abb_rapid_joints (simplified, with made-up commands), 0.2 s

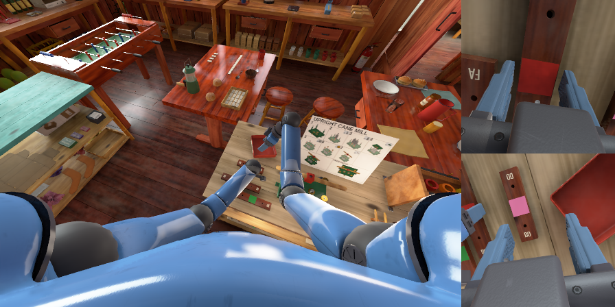R joints 5 24 89 21 -106 -58, 594 -180 992, 12 34 -93, 88 -47 -6, 61. L joints -42 20 67 -11 -91 110, 446 -61 823, 7 19 -98, 92 -38 0, 53. Torso joints 762. Base. Head 0 57. Camera 100 0 1674, 54 0 -84, 0 -100 0
T_ROB_R: MoveAbsJ [4.7,24.2,88.8,21.4,-106.3,-58.4], v10, fine, tool0;
T_ROB_R: g_MoveTo 61.5;
T_ROB_L: MoveAbsJ [-42.3,19.7,66.9,-10.8,-90.8,110.1], v10, fine, tool0;
T_ROB_L: g_MoveTo 53.5;
Set_torso [762.0];
Set_base [0.0,0.0,0.0];
Set_head [0.0,57.4];

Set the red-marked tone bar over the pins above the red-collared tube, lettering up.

T_ROB_R: g_MoveTo 62.0;
T_ROB_L: MoveAbsJ [-42.2,19.7,65.9,-10.7,-89.7,110.2], v30, fine, tool0;
Set_base [0.0,0.2,0.0];
